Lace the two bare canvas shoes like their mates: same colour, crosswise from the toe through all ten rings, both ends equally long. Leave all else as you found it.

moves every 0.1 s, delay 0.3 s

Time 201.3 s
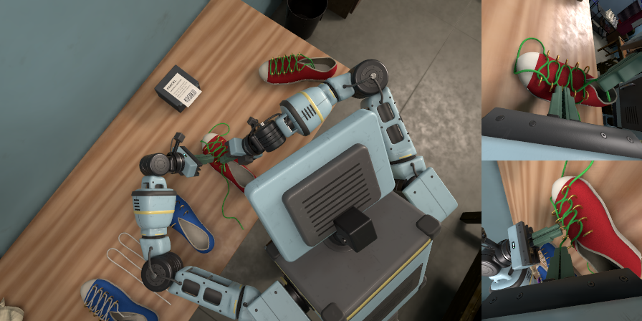C579 R490765302437575483576565503001e590713349 L479777305573565522561454436003e447747216

R533503528494506503500e545509513
R535505528495505502500e547507510
R533507526495505502500e545510507
R530510523496504501500e540510504
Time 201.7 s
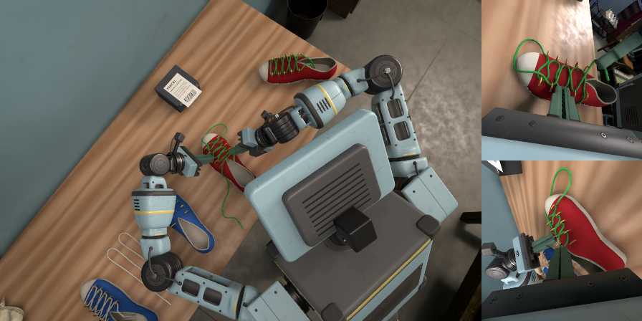C579 R498766309433573483574567493001e601716354 L479777305573565522561454436003e447747216

R520516515497503501500 L500499500
R508520507498502501500
R502518502499502500500
R500511501
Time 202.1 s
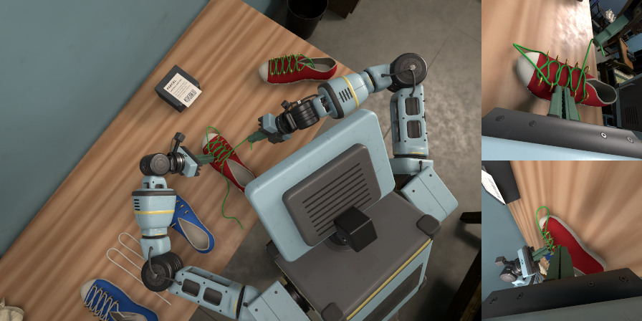C579 R513770321429569483571568482001e621720357 L479777305573565522561454436003e447747216

R499505500499501500500
R497501500 L501499500500500500510
R495499500499501501500 L500499500500500499509
R493498500 L499499499
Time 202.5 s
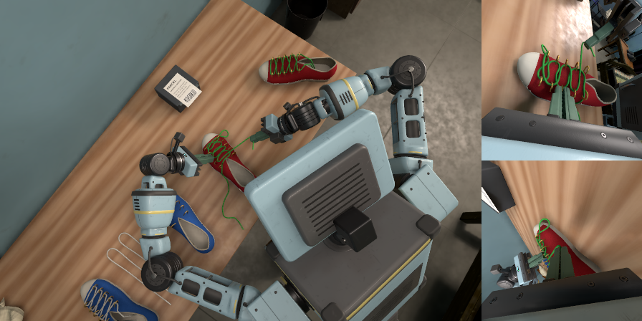C579 R515776321429568484570568479001e624725357 L479777305572565522561454436003e447747216

R491498500499501500500 L494496498500500500500
R490498500498502500500 L491491497500499502514
R491498500498502501500 L498487496501496506500e495486490
R491498501499502501500 L508486497501493511500
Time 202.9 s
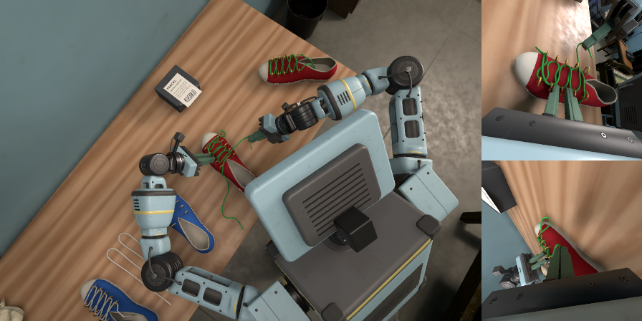C579 R513776322428567483569569478001e622726358 L479776305573565522561453436012e447747216

R490498501499502501500 L515487497501491514500
R490498500498502501500 L518489498501491515500
R490497500 L518488499501491515500
R491498501499501501500 L518488498501491515500
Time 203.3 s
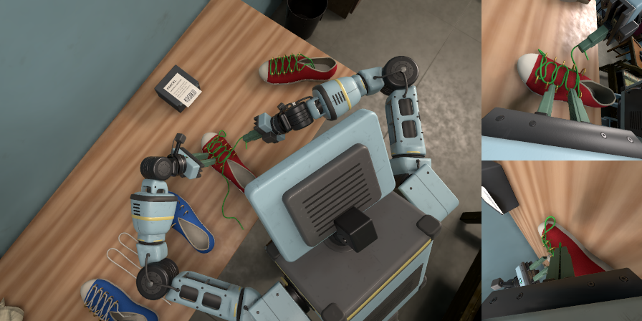C579 R508775322427566484568569474001e619726357 L480770304563573528571462440026e445742212

R491498500498502501500 L519488498501491515500
R491499499498502501500 L519489498501490515500
R492499498e492498499 L519489498501490515500
R493499496e492497499 L518489499501491514500
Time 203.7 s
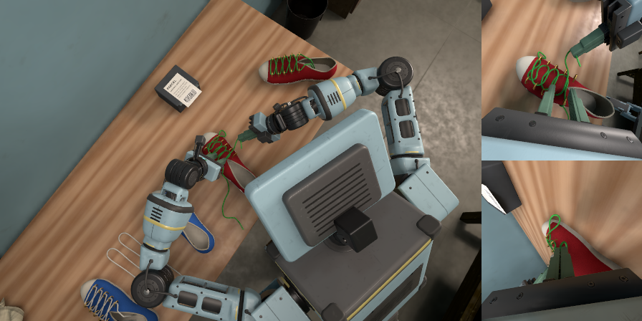C579 R503774322425565484566569471001e615727357 L488766302539584537585482451026e444734209

R495499496e493500499 L515491499501492512500
R497500496e497500500 L512493499501494510500e505482514
R498500498 L507499501501496506500e504489509
R499500498 L504504503e502498506
